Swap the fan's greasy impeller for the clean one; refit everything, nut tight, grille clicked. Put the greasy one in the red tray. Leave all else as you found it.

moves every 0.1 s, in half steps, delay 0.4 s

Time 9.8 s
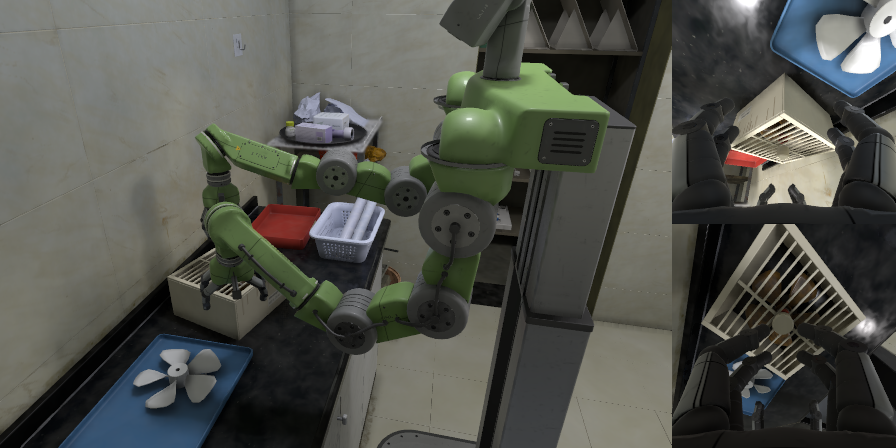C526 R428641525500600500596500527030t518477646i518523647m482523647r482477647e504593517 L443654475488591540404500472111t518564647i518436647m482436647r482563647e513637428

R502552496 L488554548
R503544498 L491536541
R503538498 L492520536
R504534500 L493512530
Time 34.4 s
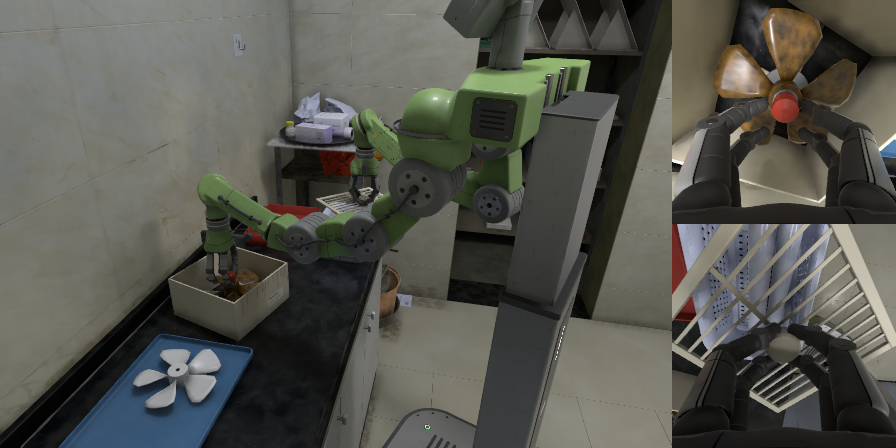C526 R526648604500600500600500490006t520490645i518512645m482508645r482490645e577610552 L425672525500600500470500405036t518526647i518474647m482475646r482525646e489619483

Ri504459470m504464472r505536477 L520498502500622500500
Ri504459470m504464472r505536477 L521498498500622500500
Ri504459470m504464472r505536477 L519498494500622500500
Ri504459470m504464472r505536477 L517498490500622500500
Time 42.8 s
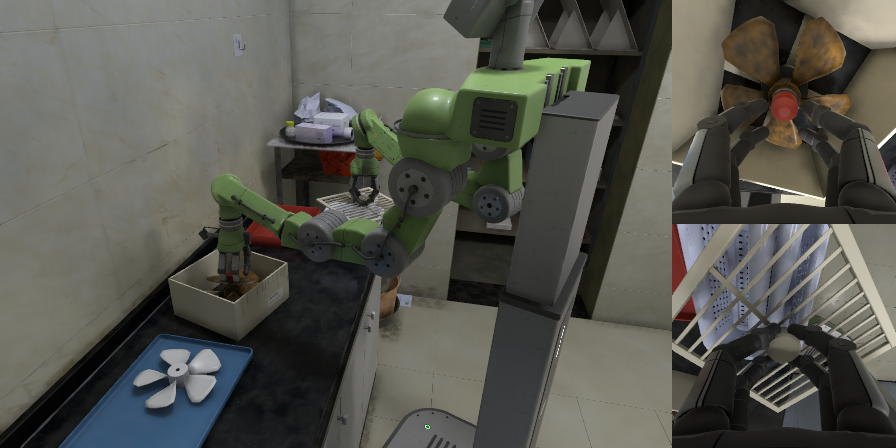C526 R526648604500600500600500490006t520490645i518512645m482508645r482490645e577610552 L433671522500600500535500593036t518527647i518474647m482474647r482526647e497616478

Ri505459469m505464472r505535477 Lt500497500i500503500m500503500r500497500
Ri505459469m505464472r505535477 Lt500494500i500505500m500505500r500494500
Ri505459469m505464472r505535477 Lt500494500i500505500m500505500
Ri505459469m505464472r505535477 L502498497499500502500t500494500i500505500m500505500r500494500
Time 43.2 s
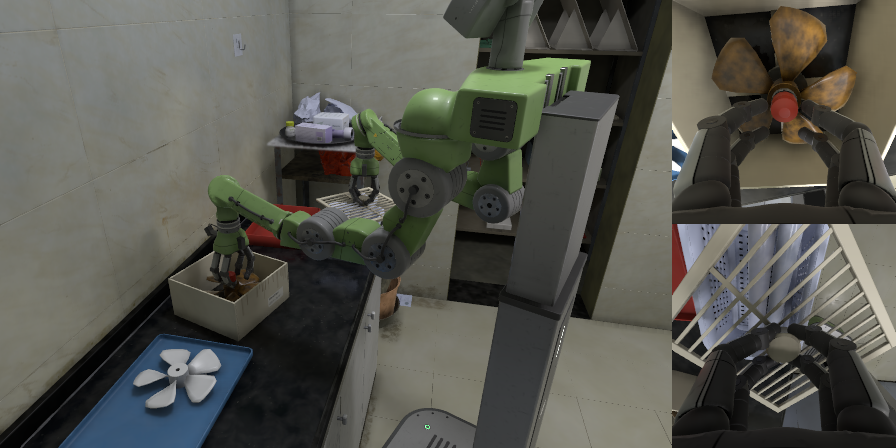C526 R525648604500600500600500490006t520490645i518512645m482508645r482490645e577610552 L432671521500600500557500582036t518527647i518474647m482474647r482526647e497616478

Ri505459469m505464472r505535477 Lt500495498i500507498m500507498r500493498
Ri505459469m505464472r505535477 Lt500482492i500526489m500525489r500475489
Ri505459469m505464472r505535477 L501500498500494500500t500471485i500539478m500537479r500463479
Ri505459469m505464472r505535477 L504498505500456500500t500474487i500536480m500529483r500471483
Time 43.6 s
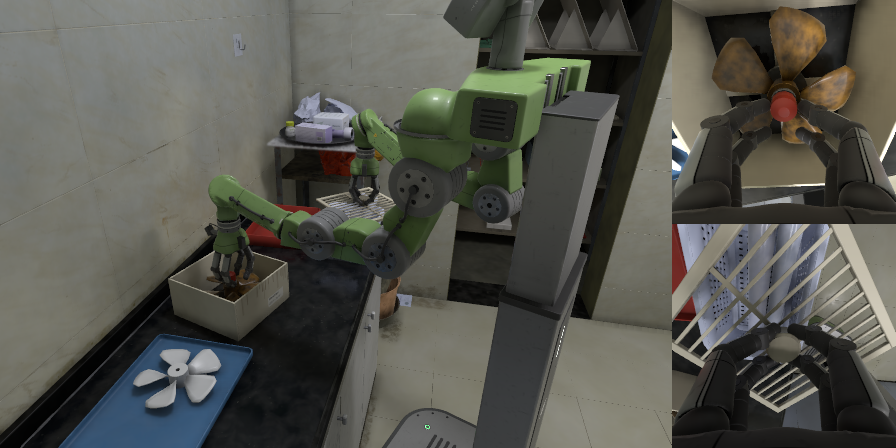C526 R526648604500600500600500490006t520490645i518512645m482508645r482490645e577610552 L432671521500600500557500582028t518521647i518478647m482479647r482521647e497616478

Ri505459469m505464472r505535477 L507496510502412501500t500475489i500534483m500518490r500482490
Ri505459469m505464472r505535477 L504496515502386501500t500478491i500531486m500515493r500485493
Ri505459469m505464472r505535477 L503496517500380500500t500480492i500529488m500513494r500487494
Ri505459469m505464472r505535477 L498496516500378500500t500481493i500527489m500511495r500489495
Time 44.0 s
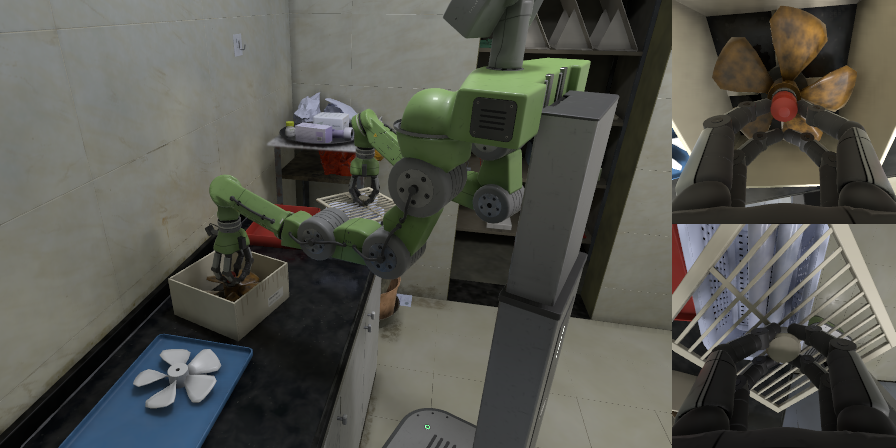C526 R526648604500600500600500490006t520490645i518512645m482508645r482490645e577610552 L433671522500600499547501588022t518519646i518481646m482495641r482505641e497616479

Ri505459469m505464472r505535477 L494498515500378500500t501482493i500524490m500509496r500491496
Ri505459469m505464472r505535477 L491498513500378500500t500484494i500522491m500507497r500493497
Ri505459469m505464472r505535477 L490498510499380502500t500486495i500519493m500504498r500496498
Ri505459469m505464472r505535477 L486498505499378502500t500488496i500517494m500503499r500498499
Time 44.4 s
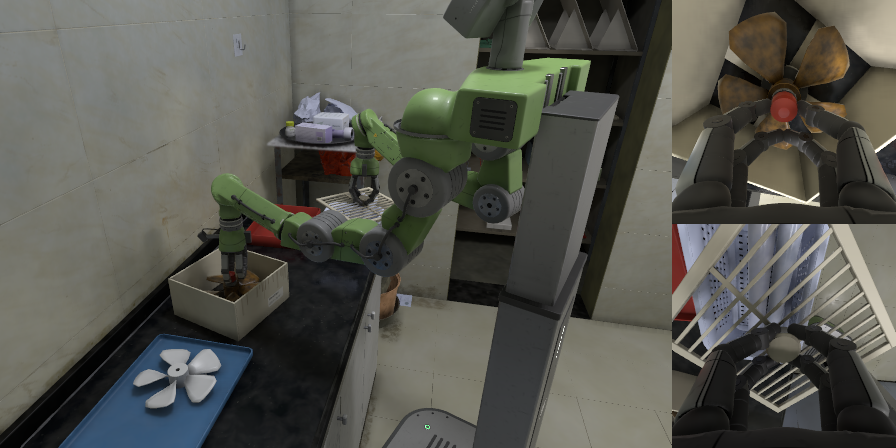C526 R526648604500600500600500490006t520490645i518512645m482508645r482490645e577610552 L433671525500600499477501597022t518519646i518480646m482494641r482505642e496618481

Ri505459469m505464472r505535477 L485498504500378500500t500489496i500515495m500501500r500499500
Ri505459469m505464472r505535477 L486498499502378501500i500514495m500500501r500499500
Ri505459469m505464472r505535477 L485498497502380501500t500490497i500513496r500500501
Ri505459469m505464472r505535477 L486498492500378500500t500490497i500512496m500499500r500501500
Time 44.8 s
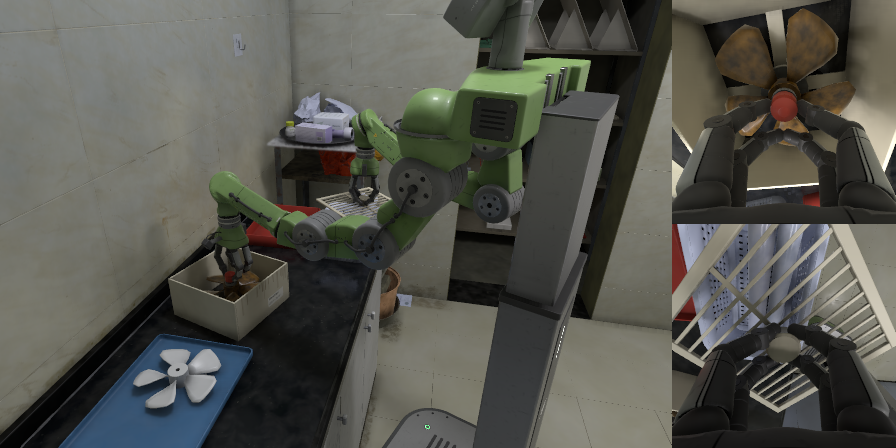C526 R525648604500600500600500490006t520490645i518512645m482508645r482490645e577610552 L431671528500600499411501545023t518520647i518480646m482494642r482506642e493619484

Ri505459469m505464472r505535477 L487498488500378500500t500491497i500511496m500499500r500502500
Ri505459469m505464472r505535477 L491498486500380500500t500492497i500509497m500497500r500503500
Ri505459469m505464472r505535477 L493498483500380500500m500497501r500503501
Ri505459469m505464472r505535477 L496498482500378500500t501490497i500511496m500501500r500499500
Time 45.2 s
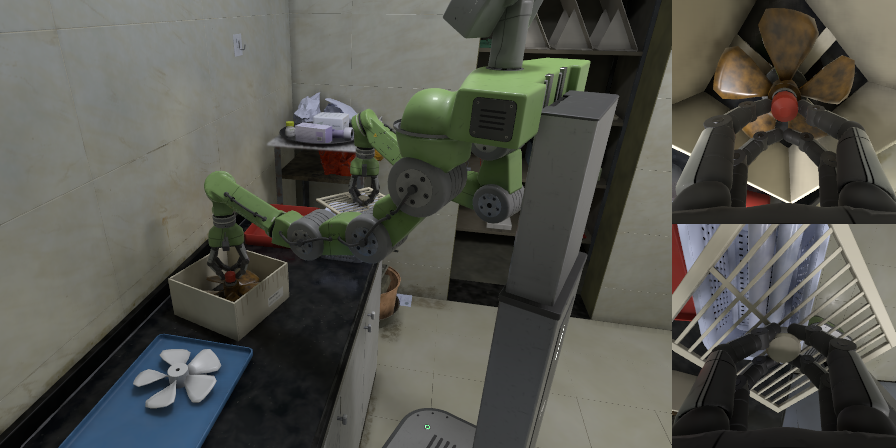C526 R525648604500600500600500491006t520490645i518512645m482508645r482490645e577610552 L427671528500600500408500461024t518520647i518480647m482493643r482507643e489619484

Ri505459469m505464472r505535477 L500498480500378500500t501488496i500516495m500505498r500495498
Ri505459469m505464472r505535477 L504498481500380500500t500486495i500518493m500508497r500492497
Ri505459469m505464472r505535477 L508498481500378500500i500517494m500505498r500494498
Ri505459469m505464472r505535477 L512498484500380500500t500488496i500516495m500502499r500498499
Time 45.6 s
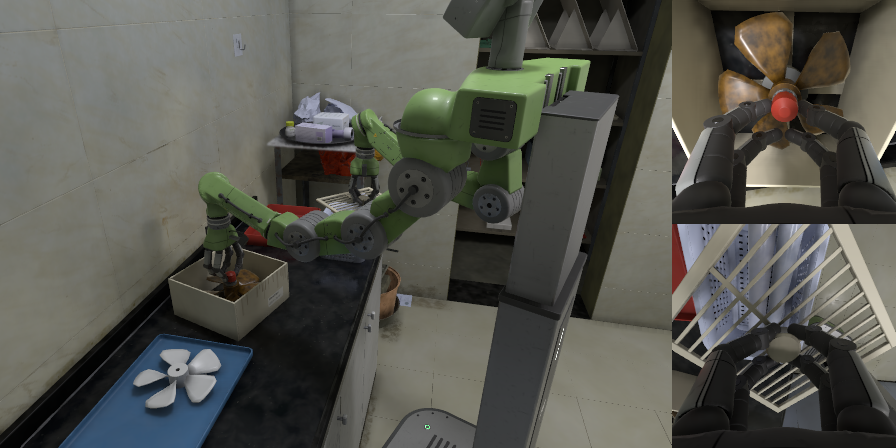C526 R525648604500600500600500491006t520490645i518512645m482508645r482490645e577610552 L425671525501600500470500405024t518520647i518480647m482490643r482510643e488621483

Ri505459469m505464472r505535477 L513498485500378500500t500489497i500514496m500501500r500499500
Ri505459469m505464472r505535477 L515496489500380500500t500491497i500512496m500499500r500501500
Ri505459469m505464472r505535477 L519494491500384500500i500511497m500498501r500502501
Ri505459469m505464472r505535477 L514492495500422500500t500493497i500508497m500496501r500504501
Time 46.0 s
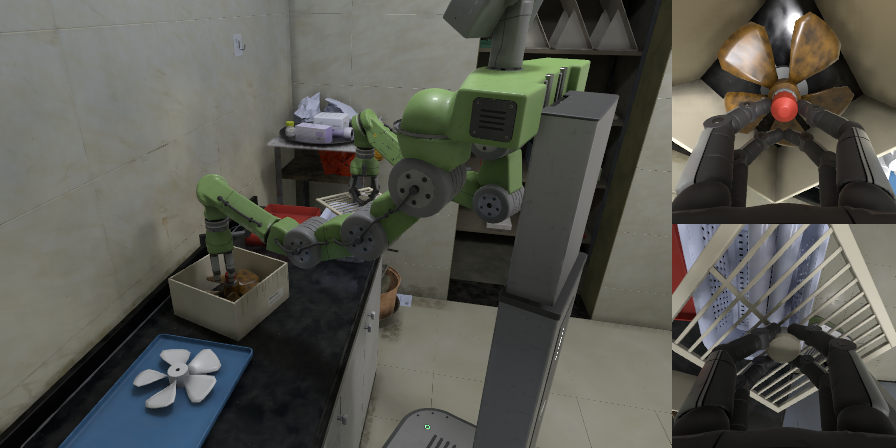C526 R525648604500600500600500491006t520490645i518512645m482508645r482490645e577610552 L425671521500600501554500416023t518520647i518480646m482494642r482506642e490624480

Ri505459469m505464472r505535477 L507492497500468500500t500494498i500508498m500496502r500504502
Ri505459469m505464472r505535477 L501492498m500496501r500504501
Ri505459469m505464472r505535477 Lt500492497i500512496m500501499r500499499
Ri505459469m505464472r505535477 Lt500490497i500514495m500504498r500496498
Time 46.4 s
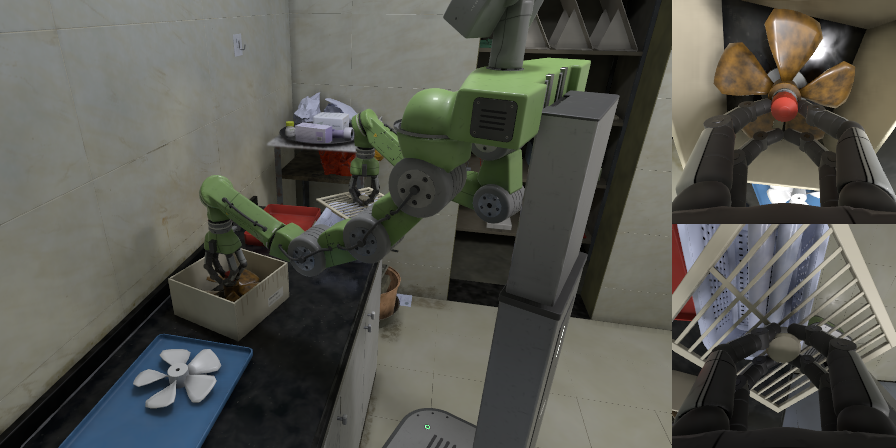C526 R526648604500600500600500490006t520490645i518512645m482508645r482490645e577610552 L428670519500600501598500482024t518520647i518480647m482492643r482508643e492628479

Ri505459469m505464472r505535477 Lt500489497i500516495m500506498r500494498
Ri505459469m505464472r505535477 L501496498t500487495i500518493m500507497r500493497
Ri505459469m505464472r505535477 L503472500m500505498r500495498
Ri505459469m505464472r505535477 L507446500t500489496i500514495m500501500r500499500
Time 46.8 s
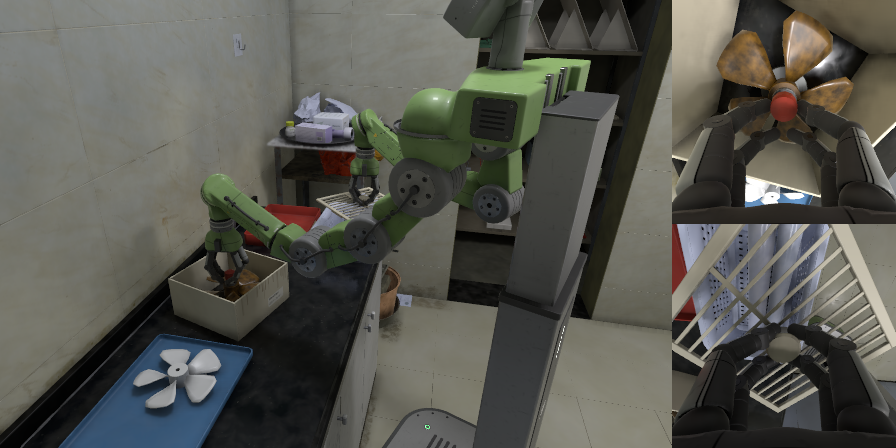C526 R526648604500600500600500490006t520490645i518512645m482508645r482490645e577610552 L428670519500600501599500488024t518520647i518479647m482489644r482511644e492627479

Ri505459469m505464472r505535477 L533444502500512500500t500491497i500513496m500499501r500501501
Ri505459469m505464472r505535477 L565460505500528500500t500492497i500512496m500498501r500502501
Ri505459469m505464472r505535477 L597478509498542499500t500493498i500511497m500498501r500502501
Ri505459469m505464472r505535477 L617490513498548499500i500510497m500497501r500503501
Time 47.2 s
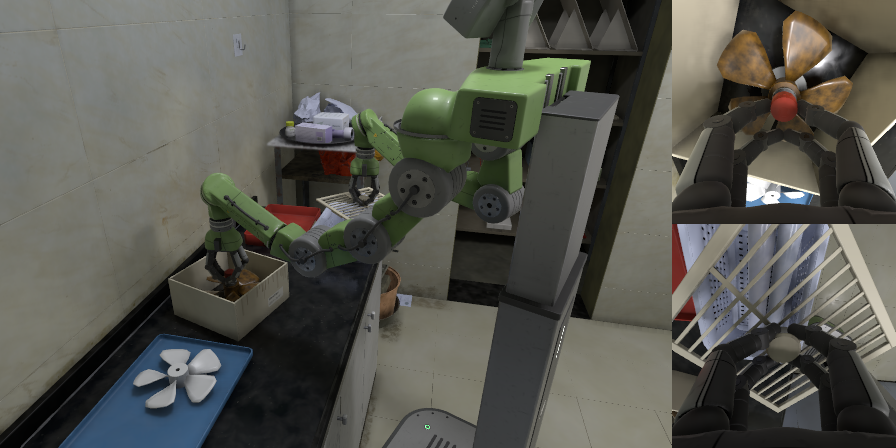C526 R525648604500600500600500490006t520490645i518512645m482508645r482490645e577610552 L428666520500600501599500488023t518519647i518480647m482493642r482506642e491626480

Ri505459469m505464472r505535477 L628498514500552497500t500493498
Ri505459469m505464472r505535477 L628500514500554497500i500509497
Ri505459469m505464472r505535477 L628502514500554497500
Ri505459469m505464472r505535477 L628504514500554497500i500510497
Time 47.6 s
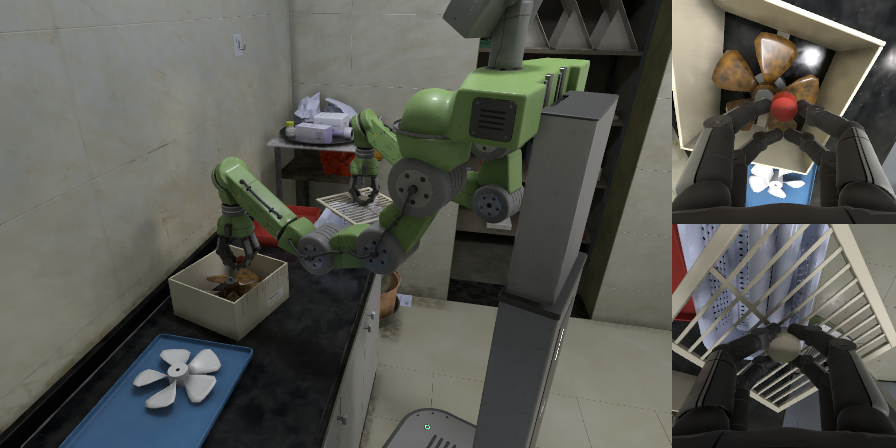C526 R525648604500600500600500490006t520490645i518512645m482508645r482490645e577610552 L443659521499600501594501467024t518520647i518480647m482492643r482508643e503625477

Ri505459469m505464472r505535477 L625510514500556497500i500511497m500501500r500499500
Ri505459469m505464472r505535477 L617524513500556497500
Ri505459469m505464472r505535477 L583560508500538497500
Ri505459469m505464472r505535477 L545598503
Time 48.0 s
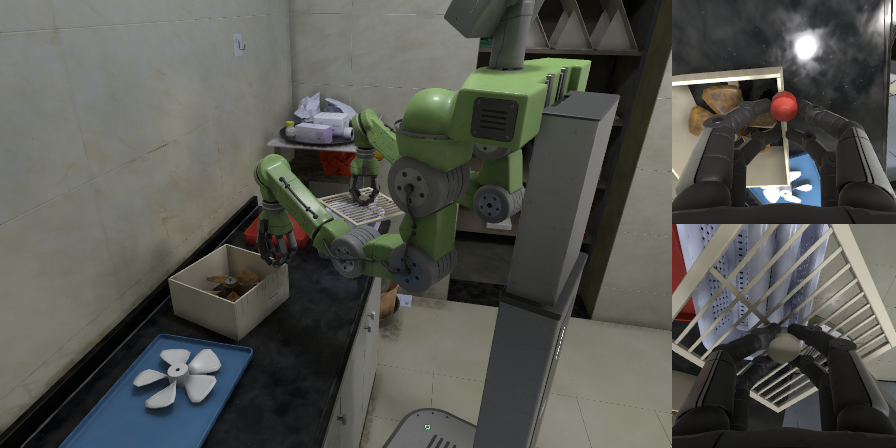C526 R526648604500600500600500490006t520490645i518512645m482508645r482490645e577610552 L469659524500600501576501435024t518520647i518479647m482490644r482510644e521625472

Ri505459469m505464472r505535477 L517616500i500510497m500499500r500501500
Ri505459469m505464472r505535477 L506610499i500509497m500498500r500502500
Ri505459469m505464472r505535477 L501584498t500494498i500508498
Ri505459469m505464472r505535477 L502558497
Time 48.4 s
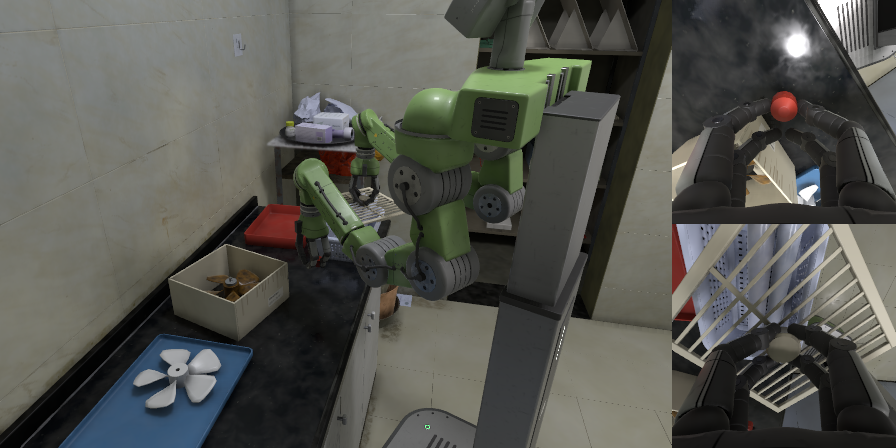C526 R526648604500600500600500490006t520490645i518512645m482508645r482490645e577610552 L489667527501600501552500415024t518520647i518480647m482491644r482509644e530634467

Ri505459469m505464472r505535477 L502536497t500492497i500511496m500502499r500498499
Ri505459469m505464472r505535477 L501526498t500490497i500514495m500504499r500496499
Ri505459469m505464472r505535477 L500514497t500489496i500515494m500505498r500495498
Ri505459469m505464472r505535477 L500506497
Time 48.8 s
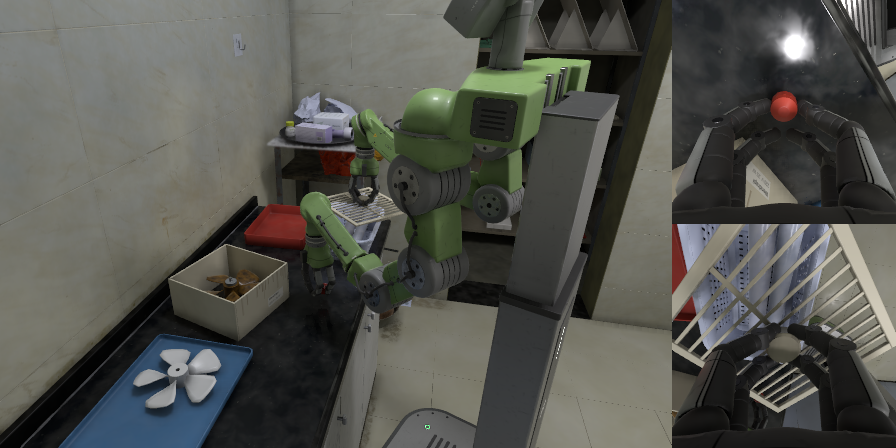C526 R525648604500600500600500491006t520490645i518512645m482508645r482490645e577610552 L490688527502600500552499415024t518520647i518479647m482489644r482511644e531645465

Ri505459469m505464472r505535477 Lt500490496i500514495
Ri505459469m505464472r505535477 Lt500491497i500513496m500500501r500500501
Ri505459469m505464472r505535477 Lt500493497i500510497
Ri505459469m505464472r505535477 Lt500497499i500504499m500500501r500500501
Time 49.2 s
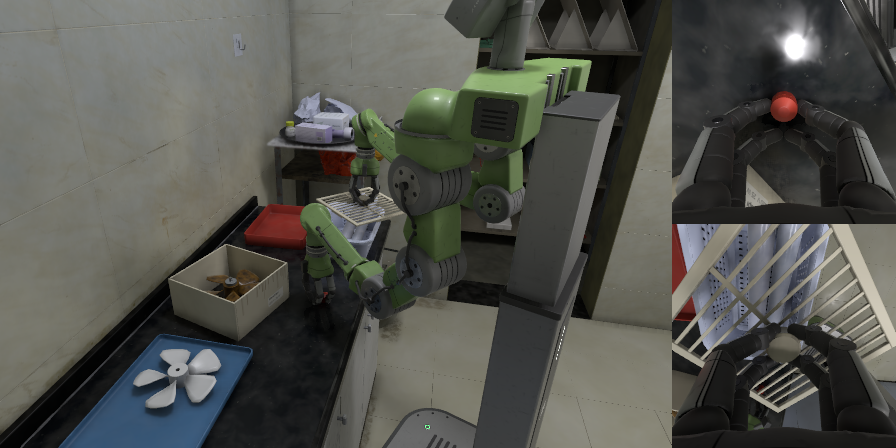C526 R526648604500600500600500490006t520490645i518512645m482508645r482490645e577610552 L490693527502600501552500415023t518519647i518480646m482493642r482507642e532646464

Ri505459469m505464472r505535477 Lt500501500i500499500m500500499r500500499
Ri505459469m505464472r505535477 Lt500501500m500499499r500501499
Ri505459469m505464472r505535477 L501498498500502500500t500502500i500499500m500498499r500502499
Ri505459469m505464472r505535477 L501498498500500500500t500502500i500498500m500497500r500503500
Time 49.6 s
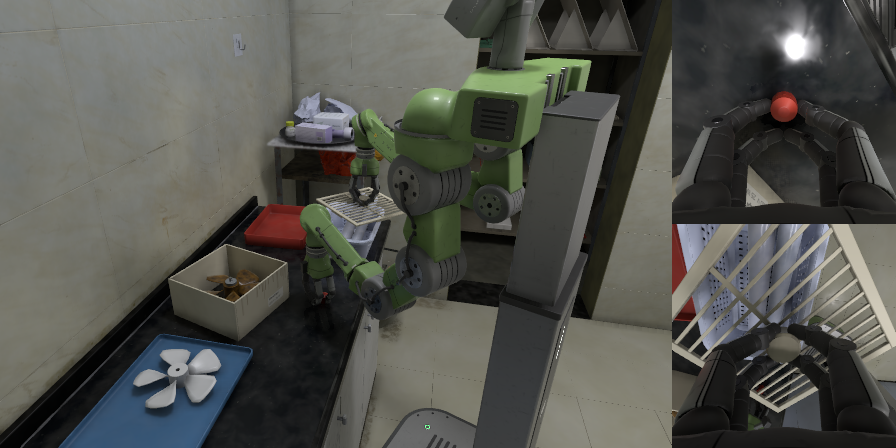C526 R526648604500600500600500490006t520490645i518512645m482508645r482490645e577610552 L490693527501600501552500415024t518520647i518480646m482492643r482508643e532646464

Ri505459469m505464472r505535477 Lt500505500i500495500m500492501r500508501
Ri505459469m505464472r505535477 Lt500506500i500493500m500486503r500514503
Ri505459469m505464472r505535477 L501496498t500504500i500496500m500486503r500514503
Ri505459469m505464472r505535477 L501470498m500489503r500511503
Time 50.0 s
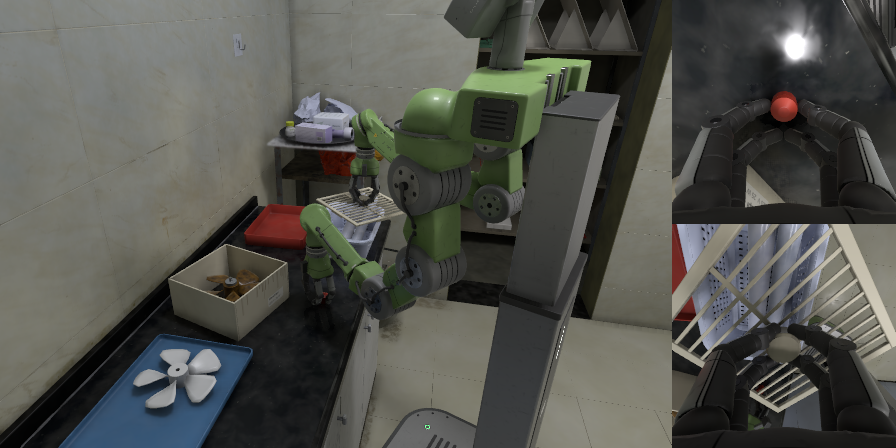C526 R526648604500600500600500490006t520490645i518512645m482508645r482490645e577610552 L490693527502600501552500414028t518522647i518477647m482491642r482509642e532646464

Ri505459469m505464472r505535477 L501438498m500493502r500507502
Ri505459469m505464472r505535477 L500414500
Ri505459469m505464472r505535477 L500404500
Ri505459469m505464472r505535477 L498402499
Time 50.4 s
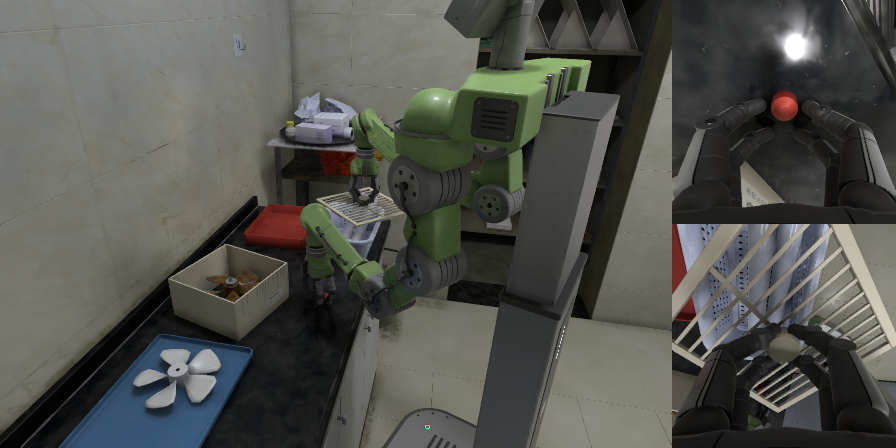C526 R526648604500600500600500490006t520490645i518512645m482508645r482490645e577610552 L490691527502600501552500415039t518527647i518472647m482477646r482523646e532645465

Ri505459469m505464472r505535478 L492404497m500499500r500501500
Ri505459469m505464472r505535478 L465422494
Ri505459469m505464472r505535478 L430442491
Ri505459469m505464472r505535477 L398468491
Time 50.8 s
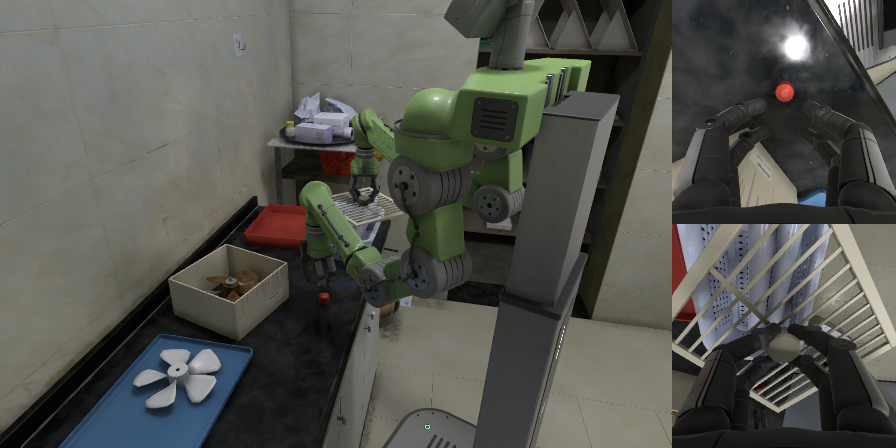C526 R526648604500600500600500490006t520490645i518512645m482508645r482490645e577610552 L490672527501600501552500415039t518527647i518472647m482473647r482526647e530636467

Ri505459469m505464472r505535477 L382486489
Ri505459469m505464472r505535478 L376498487499500502500
Ri505459469m505464472r505535478 L376498487
Ri505459469m505464472r505535478 L376498487500498503500
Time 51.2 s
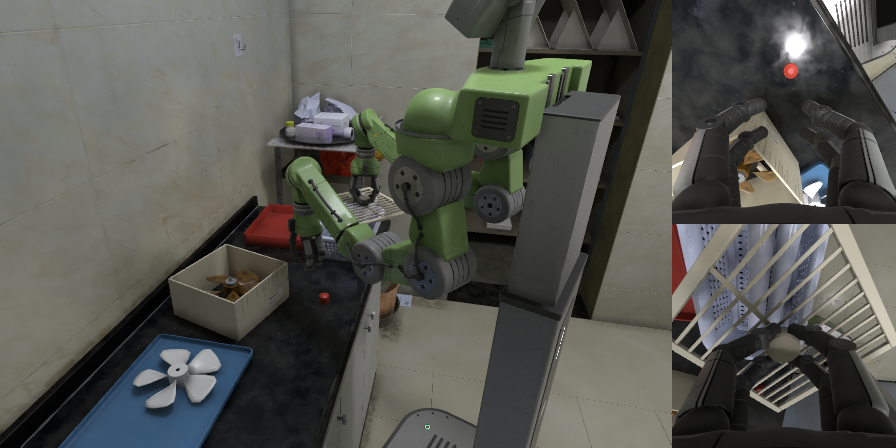C526 R526648604500600500600500490006t520490645i518512645m482508645r482490645e577610552 L477659526502600501552500415039t518527647i518472647m482473647r482527647e523624471

Ri505459469m505464472r505535478 L376498487
Ri505459469m505464472r505535478 L378498488
Ri505459469m505464472r505535478 L385500489501500506500
Ri505459469m505464472r505535478 L415512491
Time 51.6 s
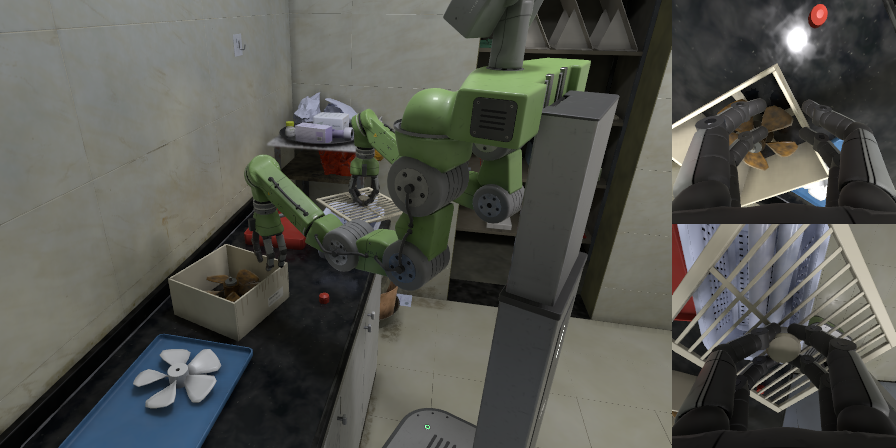C526 R525648604500600500600500491006t520490645i518512645m482508645r482490645e577610552 L451659524502600500553498415039t518527647i518472647m482473647r482527647e506621477

Ri505459469m505464472r505535478 L449524495
Ri505459469m505464472r505535478 L480520498
Ri505459469m505464472r505535478
Ri505459469m505464472r505535478 L501500498
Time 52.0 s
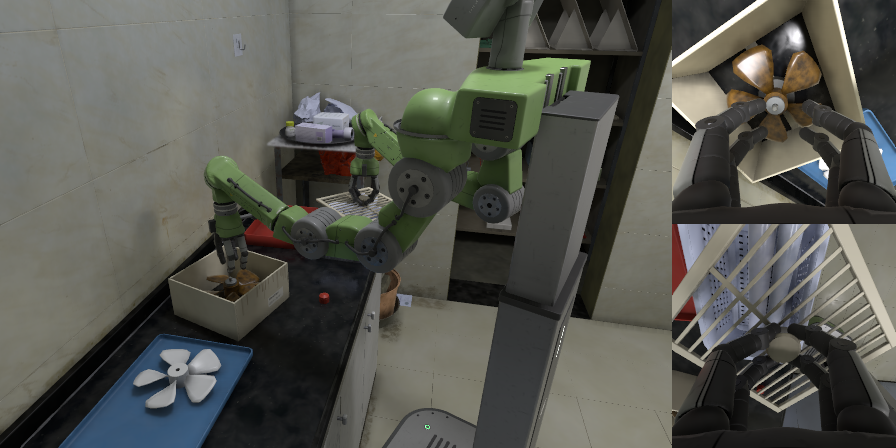C526 R525648604500600500600500490006t520490645i518512645m482508645r482490645e577610552 L428660521501600499553499415039t518527647i518472647m482473647r482527647e491616481

Ri505459469m505464472r505535478
Ri505459469m505464472r505535478 L501502498
Ri505459469m505464472r505535478 L502516501
Ri505459469m505464472r505535478 L502534501
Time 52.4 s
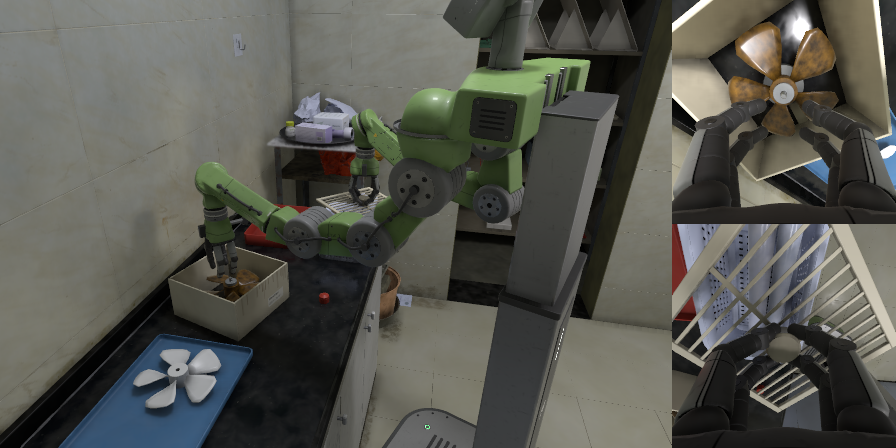C526 R526648604500600500600500490006t520490645i518512645m482508645r482490645e577610552 L425663521500600500553500415039t518527647i518472647m482473647r482527647e489616481

Ri505459469m505464472r505535478 L503540500
Ri505459469m505464472r505535478 L503538500
Ri505459469m505464472r505535478 L501534498
Ri505459469m505464472r505535478 L501530498
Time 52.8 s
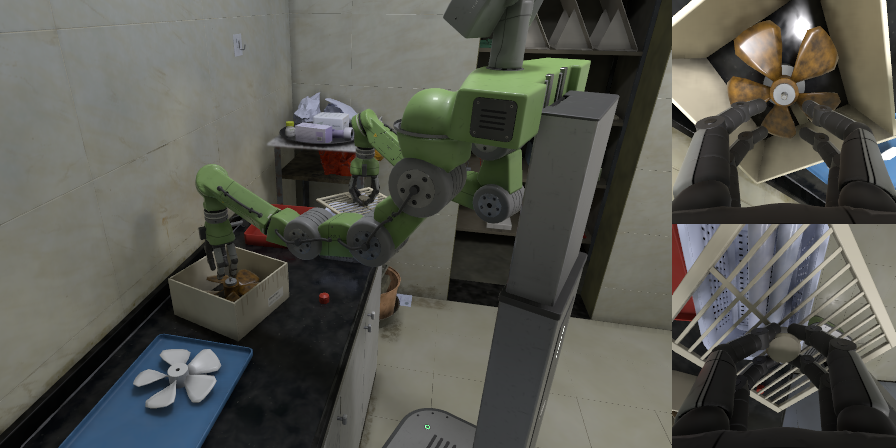C526 R525648604500600500600500490006t520490645i518512645m482508645r482490645e577610552 L425667522500600500553500415039t518527647i518472647m482473647r482527647e489618481

Ri505459469m505464472r505535478 L502518497
Ri505459469m505464472r505535478
Ri505459469m505464472r505535478
Ri505459469m505464472r505535478
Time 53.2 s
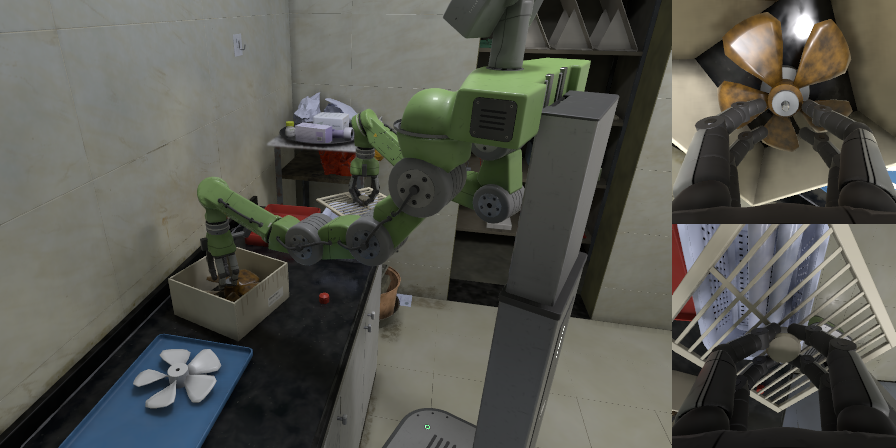C526 R525648604500600500600500490006t520490645i518512645m482508645r482490645e577610552 L425674522500600500553500415039t518527647i518472647m482473647r482527647e490621481

Ri505459469m505464472r505535478 Lt500497500i500503500m500503500r500498500
Ri505459469m505464472r505535478 L501498498500498503500t500494500i500505500m500505500r500495500
Ri505459469m505464472r505535478 Li500505500m500505500
Ri505459469m505464472r505535478 L502498497500500500500t500499500i500506500m500505500r500495500
Ri505459469m505464472r505535478 L501498498500502500500t500492497i500510497m500508497r500492497
Ri505459469m505464472r505535478
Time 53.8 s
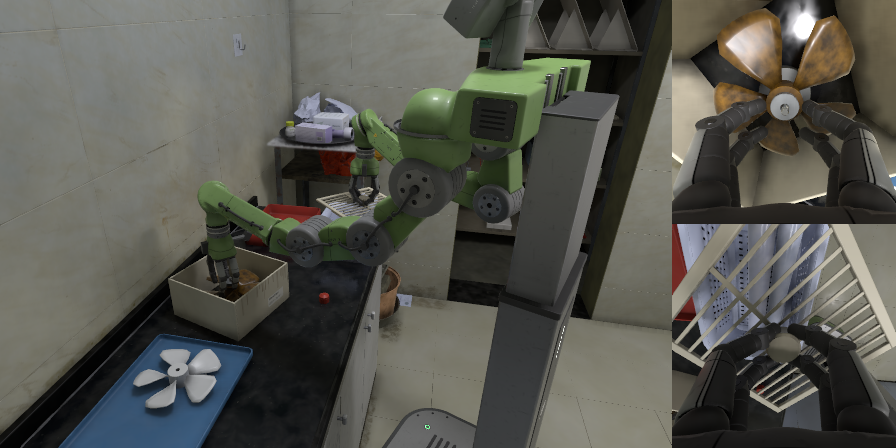C526 R526648604500600500600500490006t520490645i518512645m482508645r482490645e577610552 L425675521500600500553500415037t518526647i518473647m482474647r482527647e490622480

Ri505459469m505464472r506535478 L503500500500500500500t500491498i500509497m500507498r500493498
Ri505459469m505464472r506535478 L504496498i500509498m500505499r500495499
Ri505459469m505464472r506535478 L502492497t500492498i500510497m500505499r500495499
Ri505459469m505464472r506535478 L501480498t500491497i500513496m500506498r500494498
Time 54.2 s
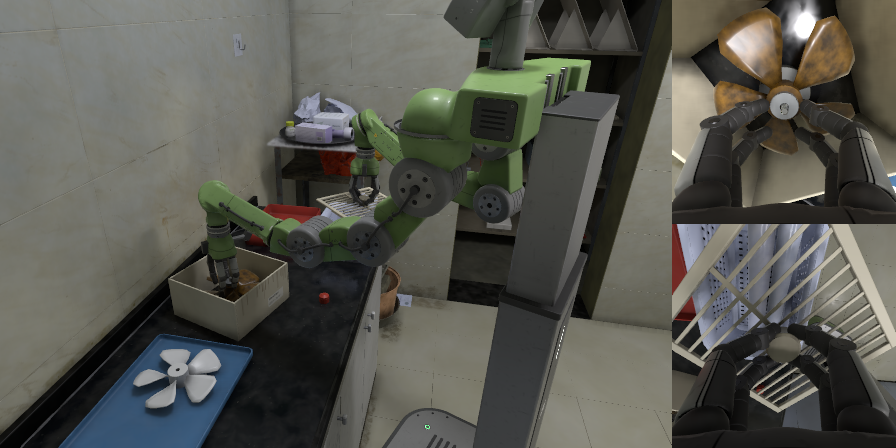C526 R526648604500600500600500490006t520490645i518512645m482508645r482490645e577610552 L425675521499600500553501415028t518522646i518479646m482481645r482519645e490622480

Ri505459469m505464472r506535478 L501464498t500492498i500512497m500503500r500497500
Ri505459469m505464472r506535478 L503454500t500494499i500509498m500500501r500500501
Ri505459469m505464472r506535478 L507452497i500508498m500497501r500503501
Ri505459469m505464472r506535478 L516454494500502500500t500496498i500506498m500496501r500504501
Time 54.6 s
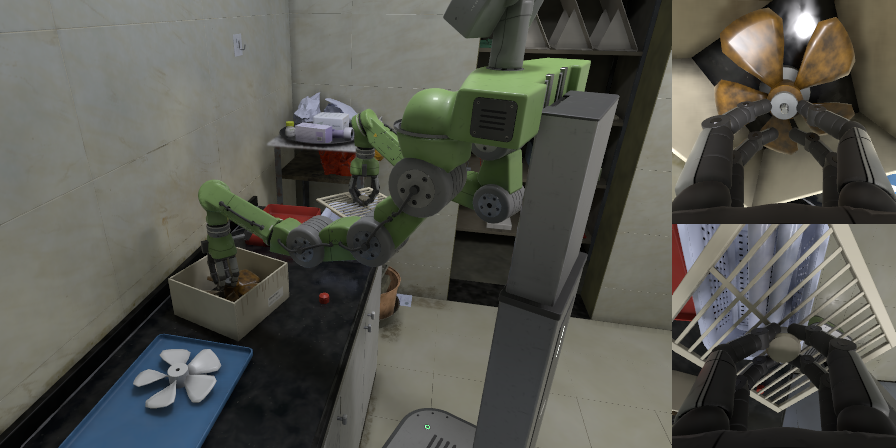C526 R525648604500600500600500490006t520490645i518512645m482508645r482490645e577610552 L425674521499600500553500415025t518520646i518479646m482487644r482513644e490621480

Ri505459469m505464472r506535478 L528458488500506500500t500496499i500505499m500495502r500505502
Ri505459469m505464472r506535478 L557472479498516499500t500497499i500504499r500505502
Ri505459469m505464472r506535478 L585486470498524499500i500503499m500496501
Ri505459469m505464472r506535478 L607496464498528499500t500498499r500503500
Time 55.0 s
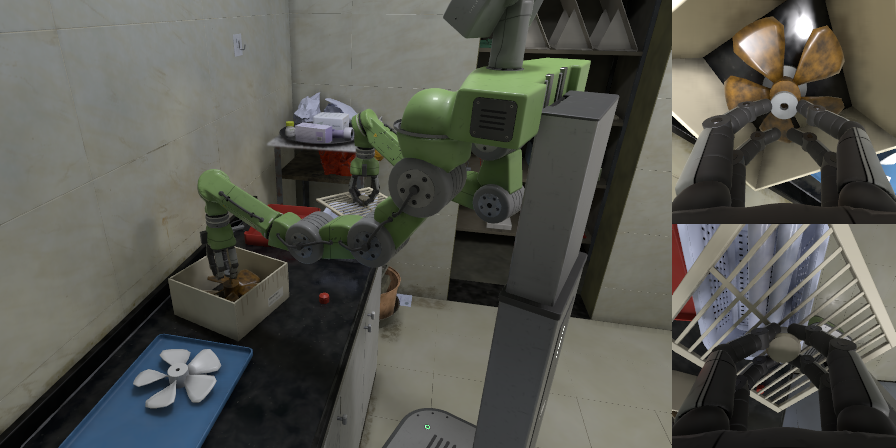C526 R526648604500600500600500490006t520490645i518512645m482508645r482490645e577610552 L426665521499600500553501415025t518521647i518479646m482488644r482512644e491619480

Ri505459469m505464472r506535478 L618498459500530497500i500503499r500502500
Ri505459469m505464472r506535478 L621500459500532497500i500503499m500498500
Ri505459469m505464472r506535478 L620502460500532497500t500495499i500507498m500502499r500497499
Ri505459469m505464472r506535478 L618510459497534498500t500492498i500512497m500508498r500492498
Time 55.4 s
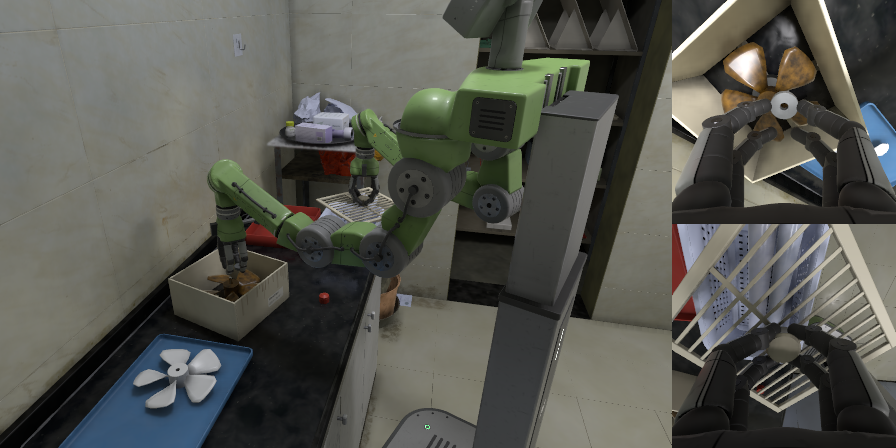C526 R525648604500600500600500491006t520490645i518512645m482508645r482490645e577610552 L438660517499600500542501409026t518521647i518478647m482483646r482517646e503623474

Ri505459469m505464472r506535478 L611524462497534498500t500489497i500516495m500512496r500489496
Ri505459469m505464472r506535478 L579560473498522496500t500491497i500513496m500508498r500492498
Ri505459469m505464472r506535478 L543596484t500493498i500509497m500501500r500499500
Ri505459469m505464472r506535478 L515614493t500495498i500507498m500495502r500505502
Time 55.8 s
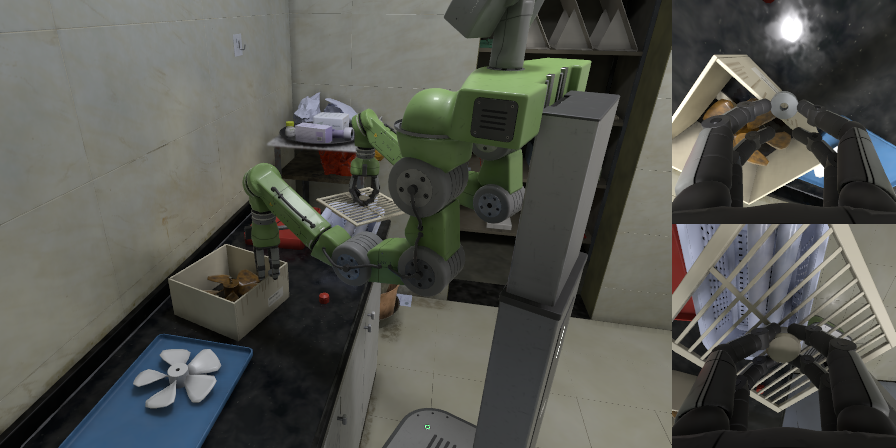C526 R526648604500600500600500490006t520490645i518512645m482508645r482490645e577610552 L463660509499600501521501402026t518521647i518479646m482483645r482517645e523626463

Ri505459469m505464472r506535478 L505608496t500496499i500505499m500493502r500507502
Ri505459469m505464472r506535478 L501582498t500497499i500504499m500494502r500506502
Ri505459469m505464472r506535478 L502556497t500497499m500495501r500505501
Ri505459469m505464472r506535478 L504536498t500498499i500503499m500496501
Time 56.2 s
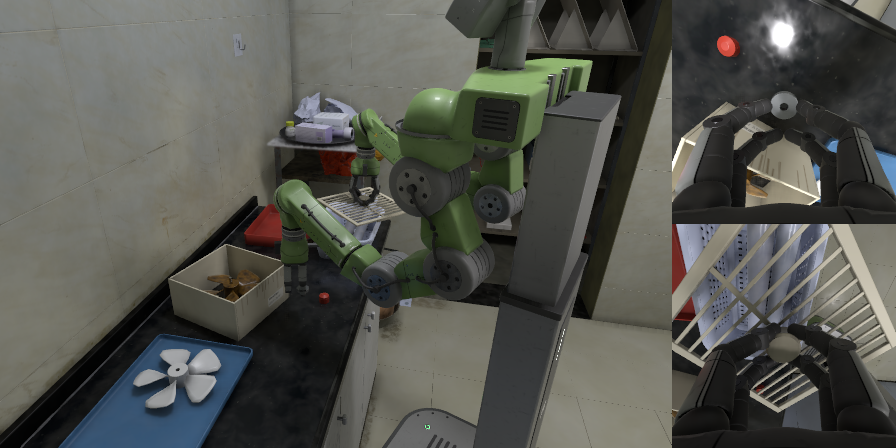C526 R526648604500600500600500490006t520490645i518512645m482508645r482490645e577610552 L477674504500600500508500400025t518520647i518479646m482491643r482509643e532638457

Ri505459469m505464472r506535478 L504526498r500503501
Ri505459469m505464472r506535478 L500514500
Ri505459469m505464472r506535478 Lt500495499i500508498m500503499r500497499
Ri505459469m505464472r506535478 L501500498t500492498i500512497m500507498r500493498
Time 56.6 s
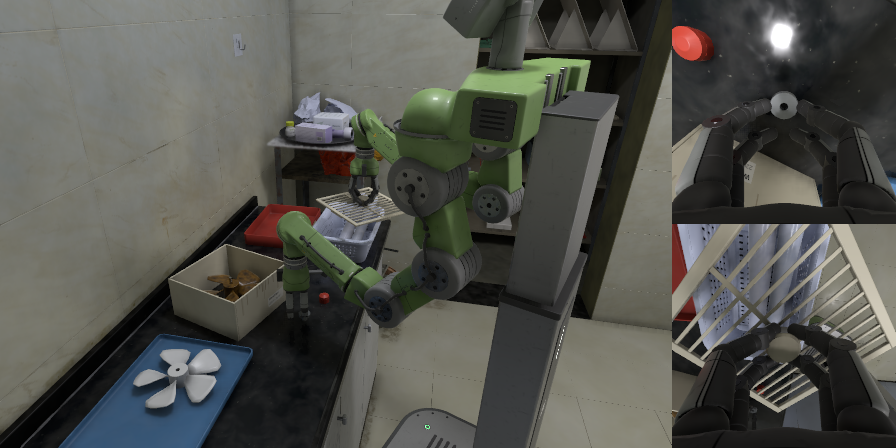C526 R525648604500600500600500491006t520490645i518512645m482508645r482490645e577610552 L477690504501600500508500400026t518521647i518478647m482484645r482516645e534645455

Ri505459469m505464472r506535478 Li500512496r500492497
Ri505459469m505464472r506535478 Lt500493498i500509497m500504499r500496499
Ri505459469m505464472r506535478 Lt500495498i500507498m500499500r500501500
Ri505459469m505464472r506535478 Lt500497499i500504499r500502501
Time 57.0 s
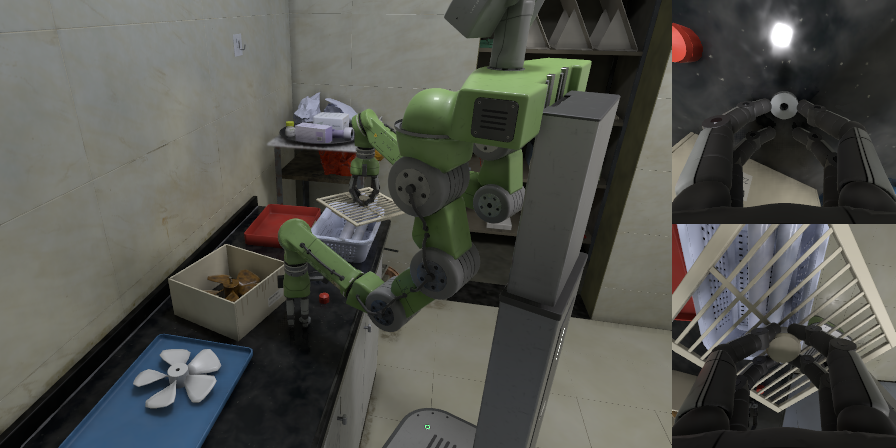C526 R525648604500600500600500490006t520490645i518512645m482508645r482490645e577610552 L477693504500600500508500400026t518521647i518479647m482483645r482517645e534646455

Ri505459469m505464472r506535478 Lt500499500i500501500m500499500r500501500
Ri505459469m505464472r506535478 Lt500501500i500499500m500499500r500501500
Ri505459469m505464472r506535478 Lt500501500i500498500m500499500r500502500
Ri505459469m505464472r506535478 L501500498500502500500t500502500i500498500m500498500r500503500
Ri505459469m505464472r506535478 L501500498500500500500t500503500i500497500m500497500r500503500
